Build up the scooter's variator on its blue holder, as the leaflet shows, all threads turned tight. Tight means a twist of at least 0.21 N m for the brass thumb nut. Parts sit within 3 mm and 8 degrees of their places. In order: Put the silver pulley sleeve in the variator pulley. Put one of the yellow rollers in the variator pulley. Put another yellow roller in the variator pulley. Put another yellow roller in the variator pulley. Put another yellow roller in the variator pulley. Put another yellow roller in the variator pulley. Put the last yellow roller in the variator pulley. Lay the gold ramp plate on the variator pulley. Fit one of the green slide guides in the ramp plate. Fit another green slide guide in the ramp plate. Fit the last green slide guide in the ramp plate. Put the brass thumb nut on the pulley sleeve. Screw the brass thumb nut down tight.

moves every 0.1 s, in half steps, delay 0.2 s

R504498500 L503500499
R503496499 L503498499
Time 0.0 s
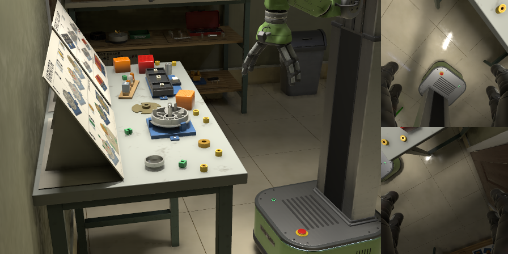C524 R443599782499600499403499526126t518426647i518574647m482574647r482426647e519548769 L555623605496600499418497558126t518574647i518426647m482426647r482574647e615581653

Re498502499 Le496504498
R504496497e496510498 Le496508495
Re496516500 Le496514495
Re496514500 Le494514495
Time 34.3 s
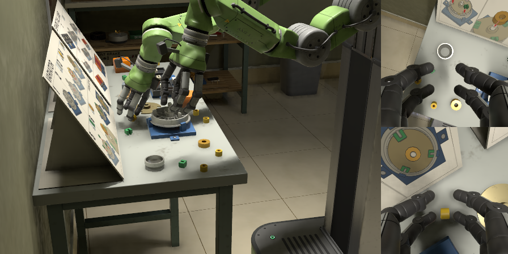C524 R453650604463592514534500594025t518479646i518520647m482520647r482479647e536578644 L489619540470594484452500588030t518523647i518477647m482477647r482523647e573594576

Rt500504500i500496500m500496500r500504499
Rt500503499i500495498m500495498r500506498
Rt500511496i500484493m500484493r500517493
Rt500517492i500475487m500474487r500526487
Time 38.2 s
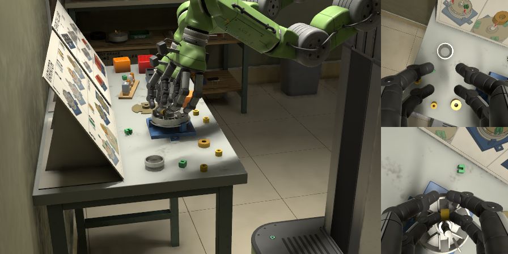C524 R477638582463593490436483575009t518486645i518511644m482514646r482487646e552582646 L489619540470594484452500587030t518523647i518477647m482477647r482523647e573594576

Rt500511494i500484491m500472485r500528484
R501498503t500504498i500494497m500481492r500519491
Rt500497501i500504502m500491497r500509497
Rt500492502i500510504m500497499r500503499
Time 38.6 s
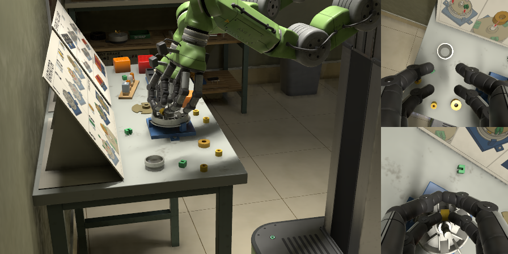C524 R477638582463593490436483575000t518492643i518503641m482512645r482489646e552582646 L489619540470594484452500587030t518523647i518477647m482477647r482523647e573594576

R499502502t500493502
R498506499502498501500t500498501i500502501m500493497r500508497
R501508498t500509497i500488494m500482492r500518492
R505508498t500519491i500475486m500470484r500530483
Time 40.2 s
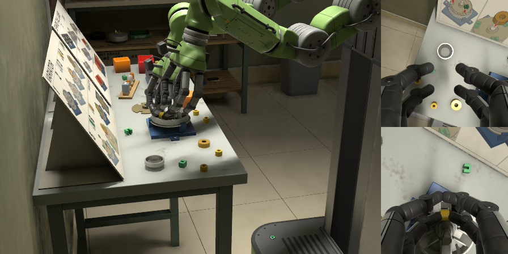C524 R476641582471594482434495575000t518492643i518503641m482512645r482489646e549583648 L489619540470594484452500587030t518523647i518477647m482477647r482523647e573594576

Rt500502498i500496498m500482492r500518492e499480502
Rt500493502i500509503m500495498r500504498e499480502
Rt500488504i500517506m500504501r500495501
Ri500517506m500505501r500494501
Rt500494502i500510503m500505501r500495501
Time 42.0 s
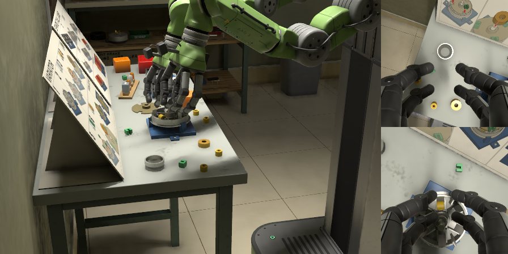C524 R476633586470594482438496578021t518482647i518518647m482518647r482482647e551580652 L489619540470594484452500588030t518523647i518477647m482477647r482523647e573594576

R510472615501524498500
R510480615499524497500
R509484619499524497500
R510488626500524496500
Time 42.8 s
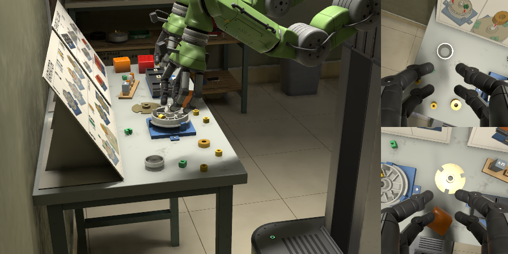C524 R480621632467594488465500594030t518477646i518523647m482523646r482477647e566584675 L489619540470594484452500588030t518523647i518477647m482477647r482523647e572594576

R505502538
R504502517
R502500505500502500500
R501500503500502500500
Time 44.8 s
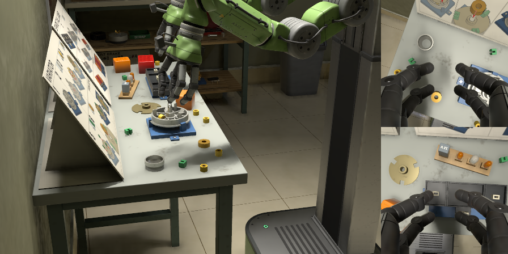C524 R478622663467594491474500596030t518477646i518523647m482523646r482477647e566588698 L487620556470594484450500587030t518523647i518477647m482477647r482523647e570593594

hold
hold
R497498518497510497500t500502499i500496499m500497499r500503499
R492498548494524493500t500506499i500491498m500492498r500509498
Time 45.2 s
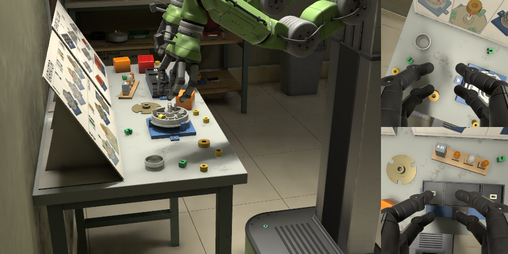C524 R477622665467594491474500596030t518477646i518523647m482523646r482477647e566588698 L487619557470594483450500587030t518523647i518477647m482477647r482523647e570593595

R484498584490546487500t500502499i500497499m500497499r500503499
R478498612487562484500t500499501i500503501m500502501r500498501
R476500626488572482500i500505501
R477506631488576482500
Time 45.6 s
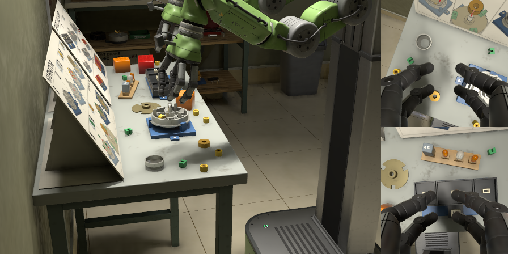C524 R476622673470595492490505599020t518481646i518517645m482518645r482482645e564587699 L487619557470594483450500587030t518523647i518477647m482477647r482523647e570593595

R479510631489578483500
R480514632493578484500
R483520631495578485500
R484528629497580486500
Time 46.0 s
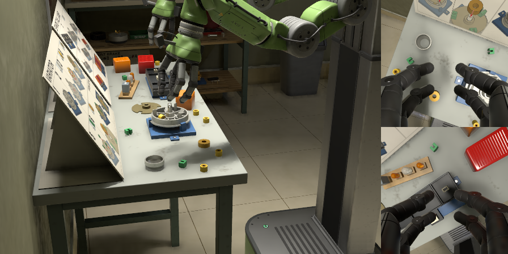C524 R471623700479598496543512590027t518478647i518522646m482522647r482478647e557586704 L487619557470594483450500587030t518523647i518477647m482477647r482523647e570593595

R486538623499580487500
R487548615501578487500
R491562600504578489500
R493570583506572491500
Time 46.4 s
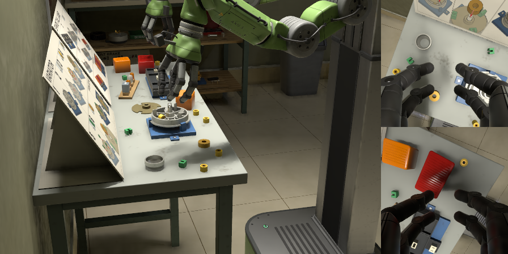C524 R468629726490599501585508552028t518478647i518522646m482522647r482478647e548585712 L487619557470594483450500587030t518523647i518477647m482477647r482523647e570593595

R498562555505556493500
R501546530503538497500
R502526512504520500500
hold
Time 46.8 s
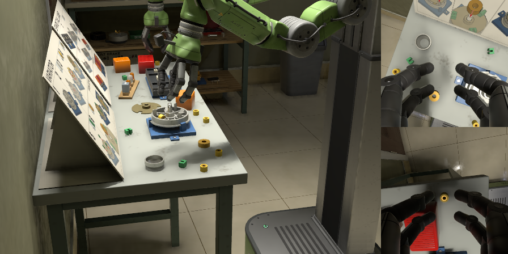C524 R466642744499600505600500505028t518478647i518522646m482522647r482479646e540587718 L487619557470594483450500587030t518523647i518477647m482477647r482523647e570593595

hold
hold
R503498499
hold
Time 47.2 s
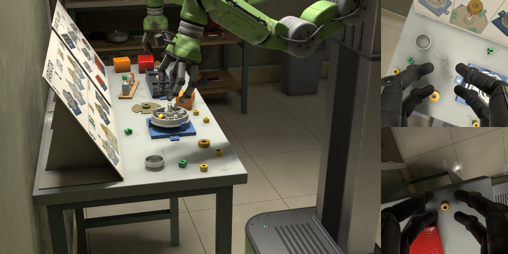C524 R466645745500600507600500496028t518478647i518522646m482522647r482478647e540589719 L487619557470594483450500587030t518523647i518477647m482477647r482523647e570593595

R502502501
R502508501
R502518501
R503528503
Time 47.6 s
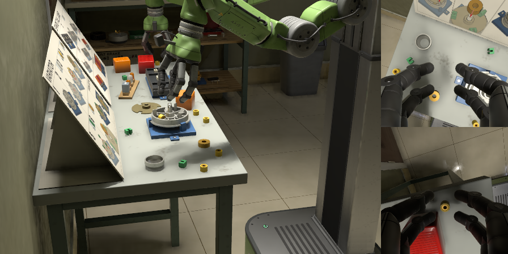C524 R466646745500600507600500496028t518478647i518522646m482522647r482478647e540589718 L487619557470594483450500587030t518523647i518477647m482477647r482523647e570593595

R503532503
R503524503
R502514501
hold
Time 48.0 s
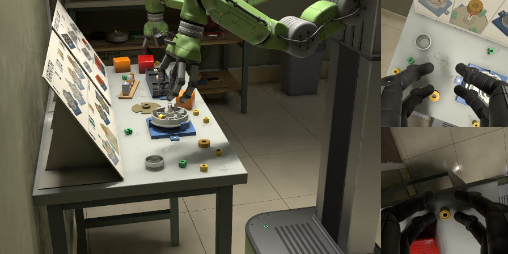C524 R466652746501600507600500496028t518478647i518522646m482522647r482478647e540591719 L487619557470594483450500587030t518523647i518477647m482477647r482523647e570593595

R503500499
hold
Rt500505500i500495500m500495500r500505500
hold
Rt500505500m500495500r500506500
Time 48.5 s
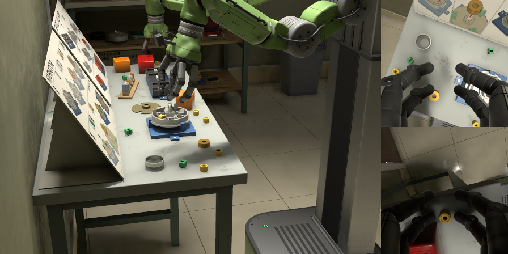C524 R466653746500600507600500496028t518478647i518522646m482522647r482478647e540591719 L487619557470594483450500587030t518523647i518477647m482477647r482523647e570593595

Rt500504500i500495500m500495500r500505500
Rt500507498i500491497m500491497r500510497
Rt500501500i500498500m500498500r500502500
Ri500500501m500498500
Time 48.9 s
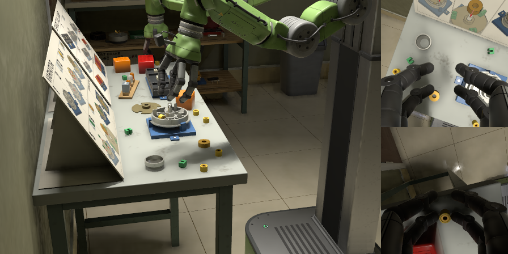C524 R466653746500600507600500496016t518484647i518517646m482517647r482484647e540591719 L487619557470594483450500587030t518523647i518477647m482477647r482523647e570593595

Rt500498501r500501500
R503494499
R503486499r500502499
R502482501m500497499
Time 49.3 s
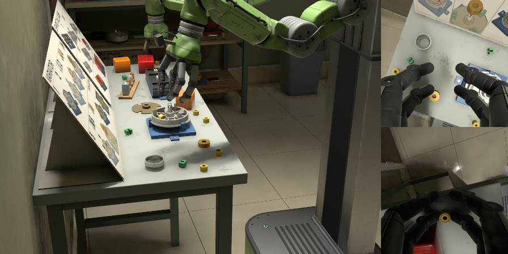C524 R466653746500600507600500496013t518486647i518514647m482516647r482484647e540591719 L487619557470594483450500587030t518523647i518477647m482477647r482523647e570593595

hold
Rm500496499r500503499
hold
hold
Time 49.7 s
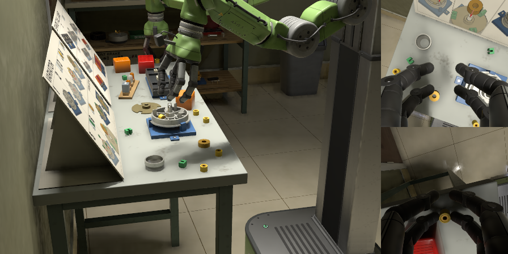C524 R466650746500600507600500496013t518486647i518514647m482516647r482484647e540591719 L487619557470594483450500587030t518523647i518477647m482477647r482523647e570593595

R503484497m500496499
R502466494r500504499
R504438489
R505416483
R507404471m500496498r500505498
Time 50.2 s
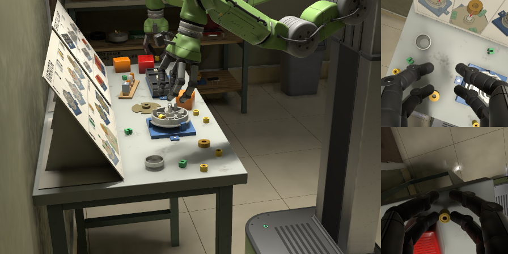C524 R466646746500600507600500496012t518486647i518514647m482515647r482484647e540590719 L487619557471594483450500587030t518523647i518477647m482477647r482523647e570593595

R509402461m500495498
R512410447
R514418437
R517432425r500505498
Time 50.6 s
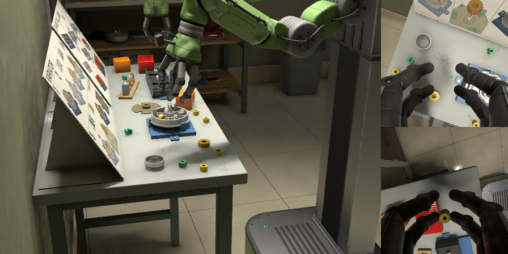C524 R468627739499600507600501496012t518486647i518514647m482515647r482485647e541583716 L487619557471594483450500587030t518523647i518477647m482477647r482523647e570593595

R518444415
R521462407
R520476405m500494498
R521492403r500506499
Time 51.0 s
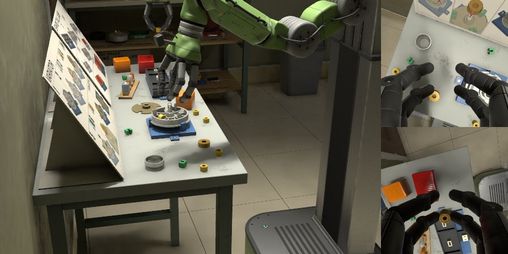C524 R471614723499600508600501496012t518486647i518514647m482515647r482485647e543577711 L487619557471594483450500587030t518523647i518477647m482477647r482523647e570593595

R521502398
R521512398
R523518397r500506498
R522524399
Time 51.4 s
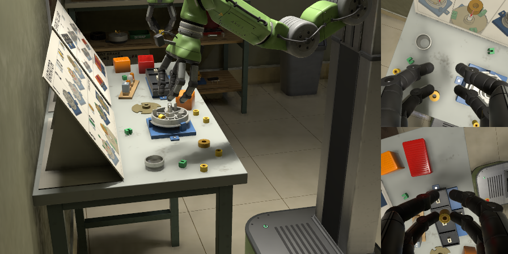C524 R474613703500600508600500496012t518486647i518514647m482515647r482485647e547576704 L487619557471594483450500587030t518523647i518477647m482477647r482523647e570593595

R522528401
R522532406
R519532413m500493498r500506497
R516524433r500507497
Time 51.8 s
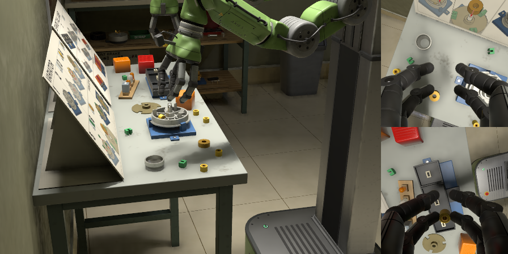C524 R478618682500600508600500496012t518486647i518514647m482515647r482485647e549580697 L487619557471594483450500587030t518523647i518477647m482477647r482523647e570593595

R511516455
R506506479
R502500494m500493497
hold
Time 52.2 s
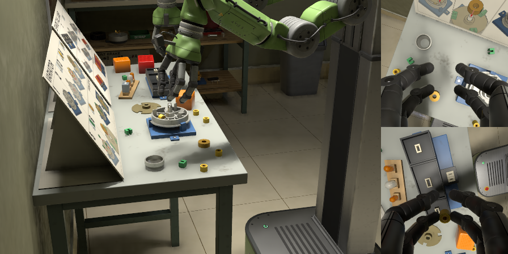C524 R481623670500600508600500496012t518486647i518514647m482515647r482485647e549584692 L487619557471594483450500587030t518523647i518477647m482477647r482523647e570593595

hold
hold
Rm500492498
hold
B500501500
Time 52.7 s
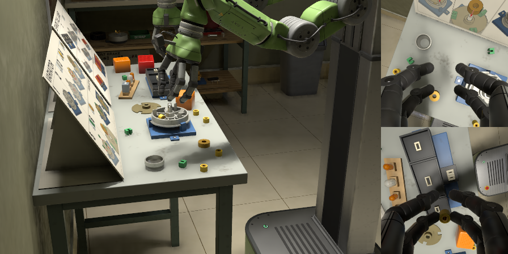C524 R481623669500600507600500496012t518486647i518514647m482515646r482485647e549584692 L487619557470594483450500587030t518523647i518477647m482477647r482523647e570593595

Rm500492497 B500503500
B500505499
B500506499
Rr500508498 B500507500
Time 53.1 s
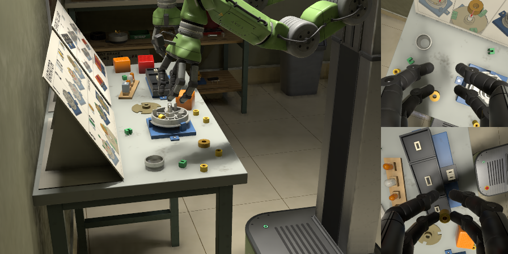C524 R481623669500600507600500496012t518486647i518514647m482515647r482485647e549584691 L487619557470594483450500587030t518523647i518477647m482477647r482523647e570593594

B500508500
Rr500508497 B500509500
B500510499
Rr500509497 B500510499
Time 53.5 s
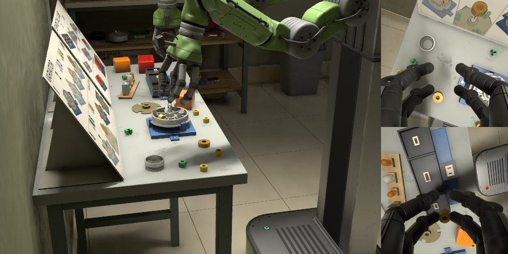C524 R481623666500600507600500496012t518486647i518514647m482514647r482485647e550584689 L487619554470594483451500587030t518523647i518477647m482477647r482523647e570593592

Rm500492497 B500510499
Rr500509497 B500511500
B500512500
B500511499
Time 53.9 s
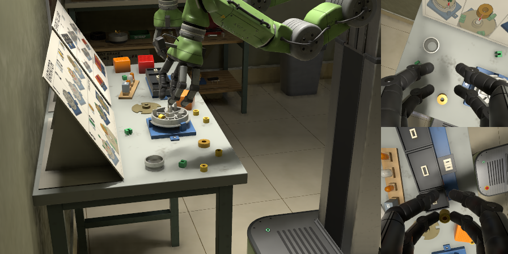C524 R482623663500600507600500496012t518486647i518514647m482515647r482485647e551584685 L488619550470594483451500587030t518523647i518477647m482477647r482523647e571593588

B500511499
B500510500
B500510500
B500509499
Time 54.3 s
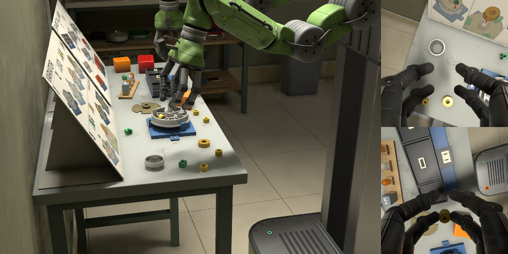C524 R483623658500600507600500496012t518486647i518514647m482515647r482485647e551584680 L489619546470594483451500587030t518523647i518477647m482477647r482523647e572593583

Rr500509496 B500509499
Rr500510496 B500508500
B500506500
B500505500
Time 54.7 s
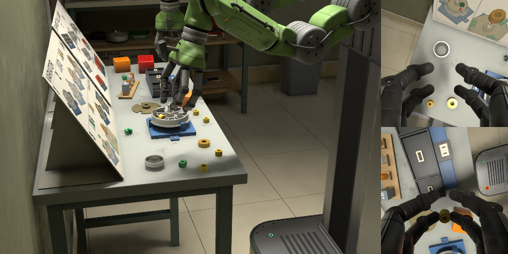C524 R484623655500600507600500496012t518486647i518514647m482515647r482485647e552584677 L489619542470594483451500587030t518523647i518477647m482477647r482523647e572593579

B500504500
hold
B501501499
Rm500491497
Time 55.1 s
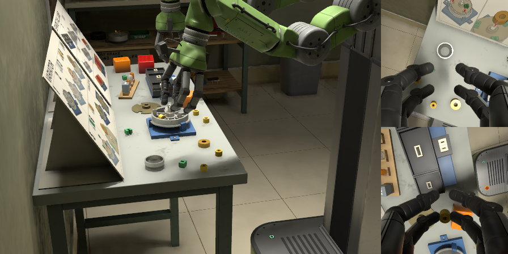C524 R484623652500600507600500496012t518486647i518514647m482515647r482486646e553584674 L490619540470594483451500587030t518523647i518477647m482477647r482523647e573593577

Rm500491496
hold
hold
hold
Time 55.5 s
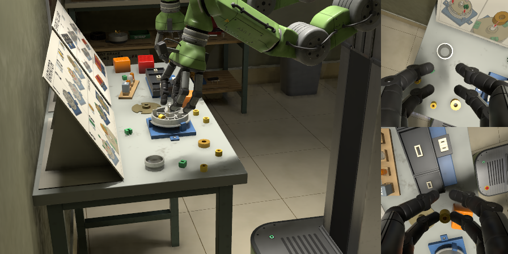C524 R484623652500600507600500496012t518486647i518514647m482515647r482486646e553584674 L489619540470594483451500587030t518523647i518477647m482477647r482523647e572593577

hold
Rm500490497
hold
R504502501500494504500
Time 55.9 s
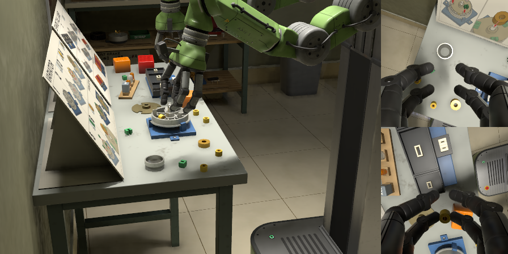C524 R484623652500600507600500496012t518486647i518514647m482515646r482486646e553584674 L489619540470594483451500587030t518523647i518477647m482477647r482523647e572593577

R507506503500484511500e523514507
R516516502502466522500e553534514 Le498496499
R523524502503446536500
R527532502510436542500
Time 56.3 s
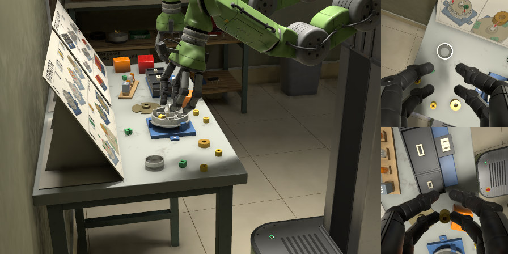C524 R484624652497600507600503501012t518486647i518514647m482515647r482486646e555586675 L489619540470594484451500587030t518523647i518477647m482477647r482523647e572593577

R525532501514434546500
R524536499522434549500r500510497
R524538499527432551500
R527536497532434551500
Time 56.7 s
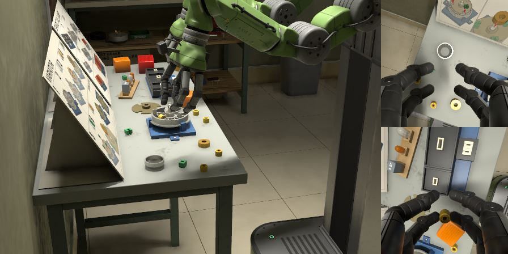C524 R488630652467594506587528542012t518486647i518514647m482515647r482485646e573598681 L489619540470594484451500587030t518523647i518477647m482477647r482523647e573593577

R529534496536440550500
R530536494541448550500
R528538494545452550500m500489496
R527540496549456551500r500510496
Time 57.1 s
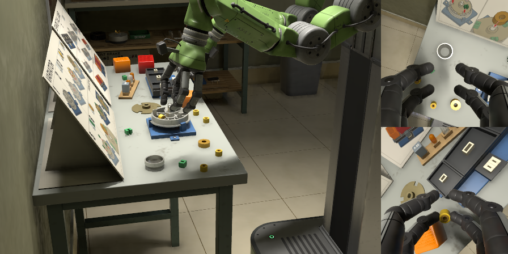C524 R492637651435576502546537581012t518486647i518514647m482515647r482486647e595605693 L489619540470594484451500587030t518523647i518477647m482477647r482523647e572593577

R527542496551460552500
R526542495544468542500
R519538495532480529500
R514526497517490517500
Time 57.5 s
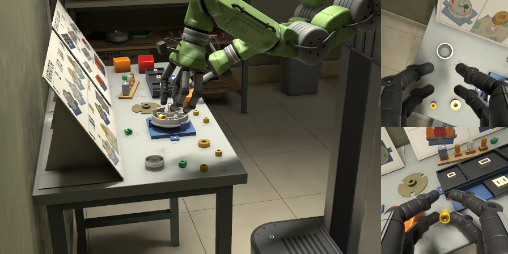C524 R497644650413549500508515599012t518486647i518514647m482515647r482486647e604606706 L489619540470594483451500587030t518523647i518477647m482477647r482523647e572593577

R511516498
R510510502
R507504503
hold
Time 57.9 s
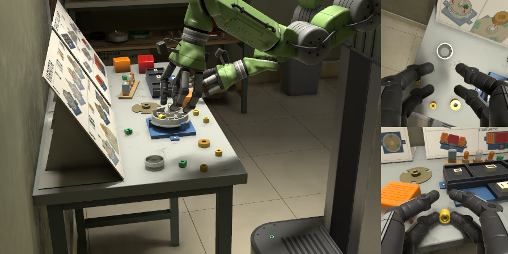C524 R500649649407536497497500600012t518486647i518514647m482515647r482486647e604607710 L489619540470594483451500587030t518523647i518477647m482477647r482523647e572593577

R502502501
hold
hold
hold
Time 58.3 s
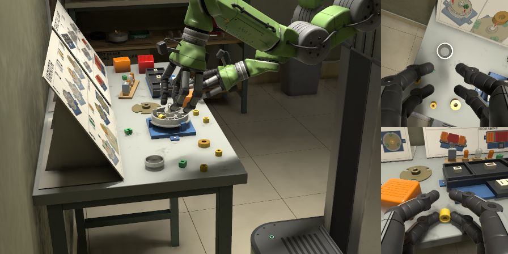C524 R501650649407536497497500600012t518486647i518514647m482515647r482486647e604607711 L489619540470594483451500587030t518523647i518477647m482477647r482523647e572593577

Rt500497500i500503500m500492497r500507497
Rt500493500i500507500m500496497r500502497
Rm500497497r500501497
Rm500499498r500500498
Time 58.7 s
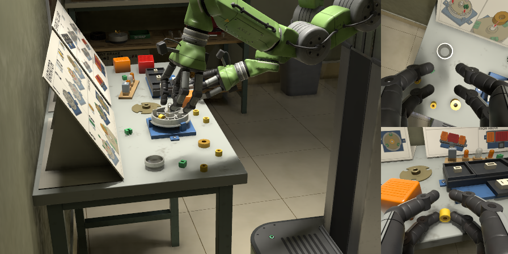C524 R501650649407536497497500600013t518485647i518515647m482515647r482486647e604607710 L489619540470594483451500587030t518523647i518477647m482477647r482523647e572593577

Rm500500499r500500499
Rm500501499r500499499
Rm500502500r500498500
Rm500502500
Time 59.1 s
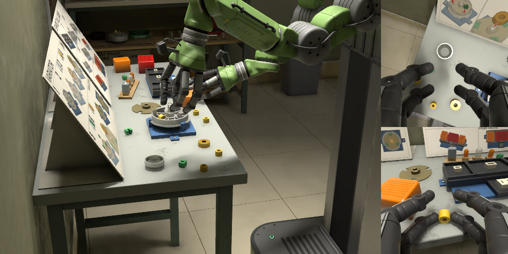C524 R501650649407536497497500600026t518479647i518521647m482515645r482484645e604607710 L489619540470594483451500587030t518523647i518477647m482477647r482523647e572593577

R502498501m500504502r500497502
Rm500504502r500497502
hold
R502496501501500498500
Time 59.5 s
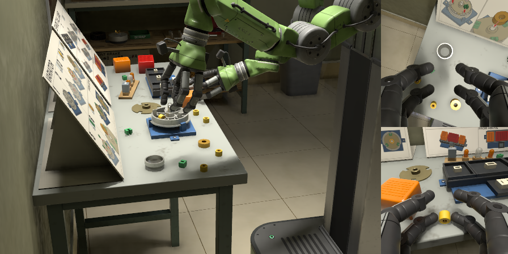C524 R501650649407536497497500600026t518479647i518521647m482518645r482482645e604607710 L489619540470594483451500587030t518523647i518477647m482477647r482523647e572593577

R500488500499500491500
R497478501499502480500
R494472504491508467500
R492470503482518457500t500501500i500499500
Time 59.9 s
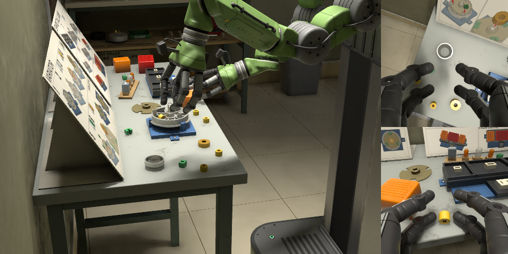C524 R501649649408538497497500600026t518479647i518521647m482520647r482480646e604607710 L489619540470594483451500587030t518523647i518477647m482477647r482523647e572593577

R492476503467534451500
R493484506457548449500
R495490509455562449500
R495494509461568451500
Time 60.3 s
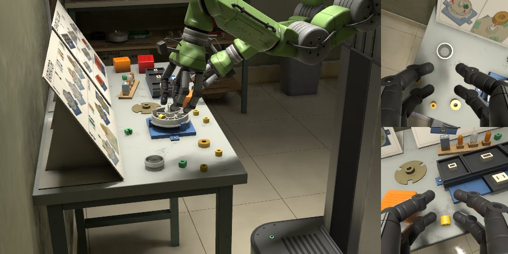C524 R499645650422562501511512599025t518480647i518521647m482520647r482479646e603605704 L489619540470594483451500587030t518523647i518477647m482477647r482523647e572593577

R497496507466570455500
R500500506472574457500
R503504508478578457500
R504506506485582460500
